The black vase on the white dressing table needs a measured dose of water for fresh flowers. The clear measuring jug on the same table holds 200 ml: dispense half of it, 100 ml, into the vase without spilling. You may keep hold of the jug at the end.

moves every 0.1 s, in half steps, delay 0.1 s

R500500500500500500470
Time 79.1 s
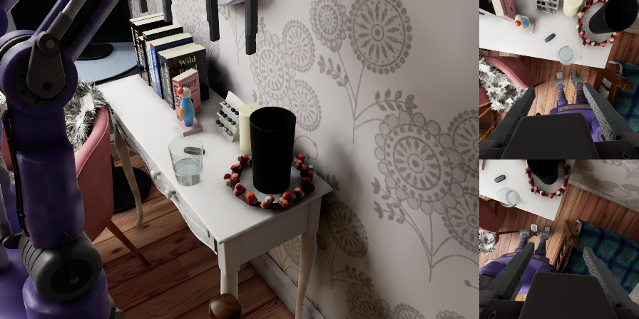C537 R492585453500600500573500431080e424569400 L446593517500600500573500431080e371573468

R499508503
R496518506
R490540514502496499500
R486564525504488500500
R482582530508480499500
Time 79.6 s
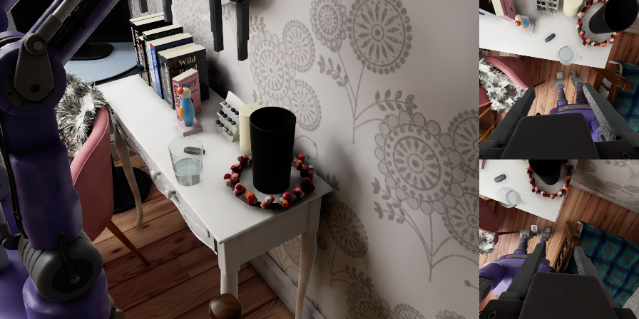C537 R490594456500600501576501435050e419569396 L446593517500600500573500431080e371573468

R481590535510472498500
R480594537513468500500
R480592537513466500500
R481588535513468500500
R480586533513468500500
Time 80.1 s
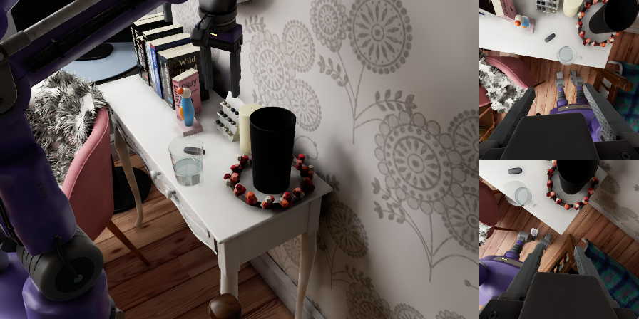C537 R485617465499599511590505457050e411568389 L446593517500600500573500431080e371573468

R480584533513466500500
R480580533513466500500
R482576532515466499500
R482574530514468497500
R481570529512468498500
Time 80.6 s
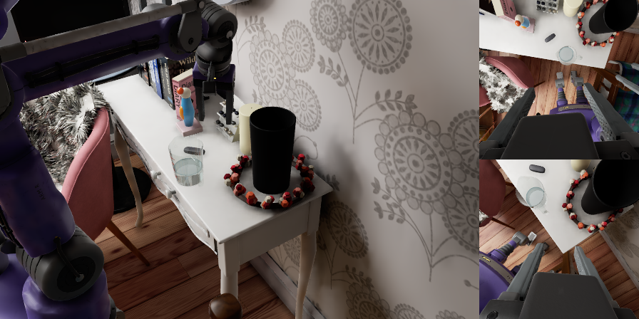C537 R479642475495597524599507491050e410568386 L446593517500600500573500431080e371573468

R483568528513466500500
R485566527513466500500
R484564525513468500500
R484560525513468500500
R483556523513466500500
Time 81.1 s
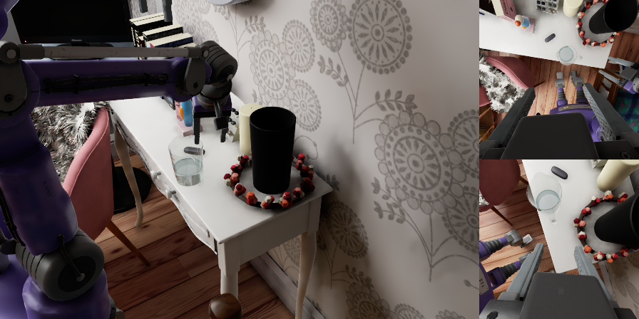C537 R474660482487594532597506524050e415568391 L446593517500600500573500431080e371573468

R485552523512466498500
R487552522512468498500
R485554523511472500500
R483558523509476501500
R484550521506484500500
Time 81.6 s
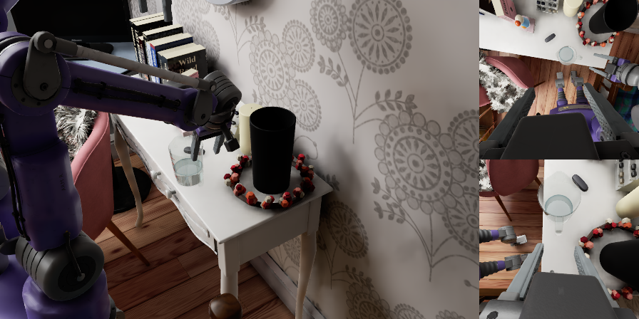C537 R470675489477590537586501551050e423569400 L446593517500600500573500431080e371573468

R491536516502494499500
R495522508
hold
R500500500
hold
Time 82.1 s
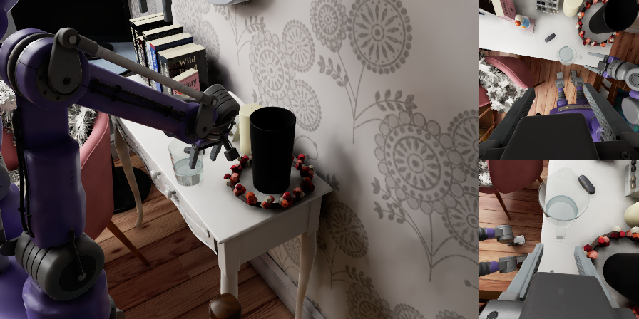C537 R468681491477590537585500553050e426570404 L446593517500600500573500431080e371573468

hold
R499506503
R496516508
R492532514
R488548519
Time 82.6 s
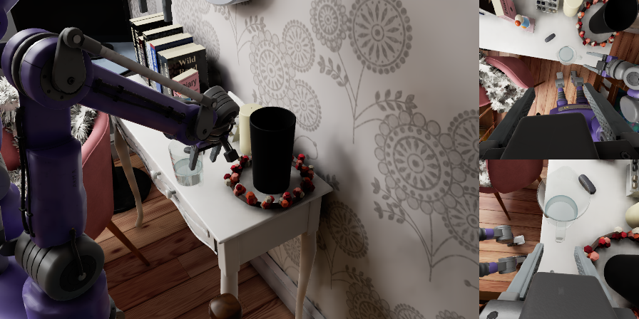C537 R468684492477590537585500553050e428571406 L446593517500600500573500431080e371573468

R486556525
R484558525500500500485
R486548520
R490534514
R496518506
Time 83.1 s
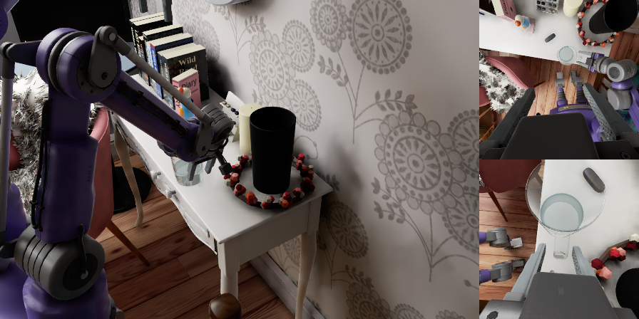C537 R464698498477590537585500553035e435575416 L446593517500600500573500431080e371573468

R499506503
hold
R500500500500500500465
hold
hold
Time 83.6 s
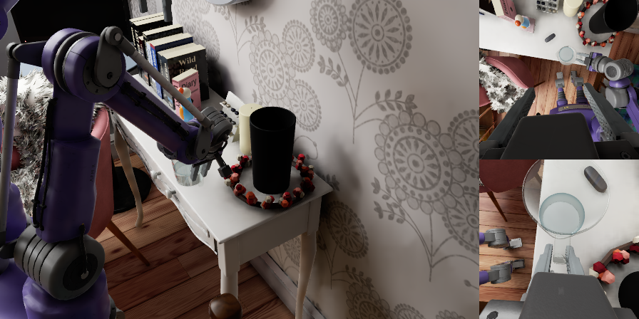C537 R464699499477590537585500553017e436576417 L446593517500600500573500431080e371573468

hold
hold
hold
R500490500
R499478503
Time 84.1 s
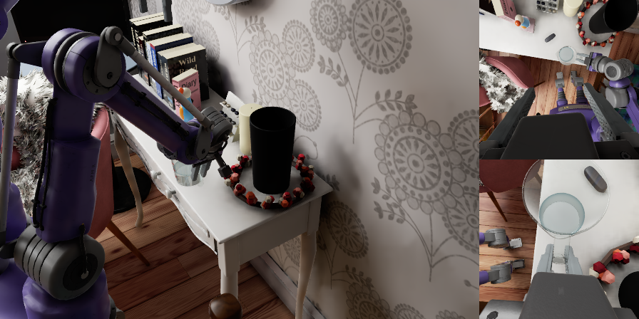C537 R464699499477590537585500553017e436576417 L446593517500600500573500431080e371573468

R496458506
R496436508
R498420505503502501500
R501412502503504501500
R507412495503506501500
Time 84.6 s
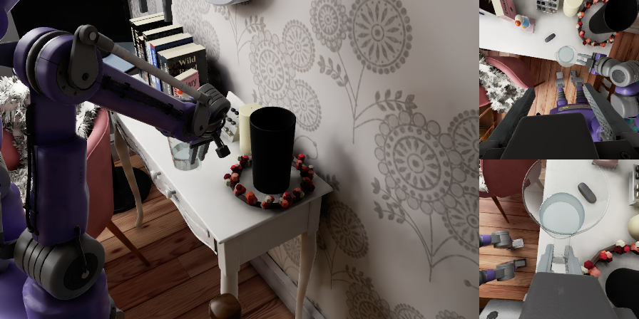C537 R463680500478590537585500552017e427571406 L446593517500600500573500431080e371573468

R516414485500508500500
R529420474497508499500
R540428466495508498500
R549438460490508495500
R555446454485508493500
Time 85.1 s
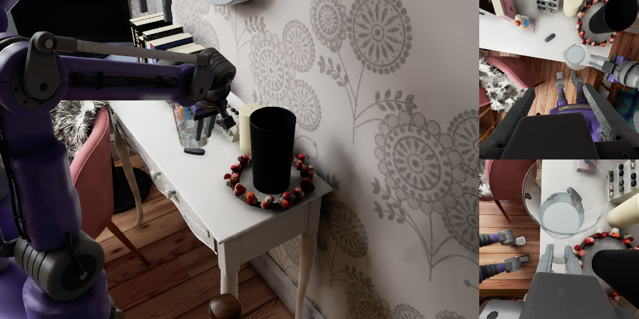C537 R471661493482592535589500546017e421569397 L446593517500600500573500431080e371573468

R560452450484506491500
R564458448481506490500
R568462447482506492500
R570468446485506493500
R572474447485506493500
